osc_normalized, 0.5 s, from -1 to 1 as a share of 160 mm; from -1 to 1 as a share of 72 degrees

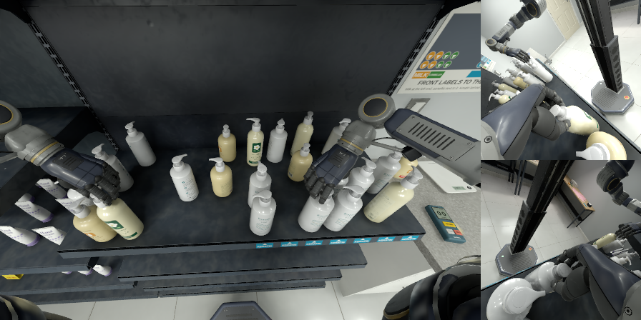R 380 -250 172, -2 0 -100, -57 82 1, 23, tips 18 28 124, 27 68 126, 5 62 124, -13 58 121, -27 63 109. L 377 339 199, -2 -1 -100, 27 96 -2, 23, tips 17 -29 124, 21 -69 126, 4 -65 125, -13 -61 121, -28 -63 109. Base. Camera 115 -4 598, 69 -4 -72, -5 -100 0

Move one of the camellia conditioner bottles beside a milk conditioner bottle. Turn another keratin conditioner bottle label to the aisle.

[-0.003, -0.001, -0.016, 0.000, 0.000, 0.000, 0.21, -0.031, -0.173, 0.027, 0.034, 0.165, 0.027, -0.001, 0.071, 0.001, 0.000, 0.078, 0.006, 0.000, 0.079, 0.000, -0.002, 0.002, -0.024, 0.000, 0.000, 0.000, 0.19, -0.004, 0.202, 0.046, 0.006, -0.154, 0.026, -0.001, -0.108, 0.020, 0.000, -0.078, 0.000, 0.000, -0.079, 0.000, 0.000, 0.000, 0.000]
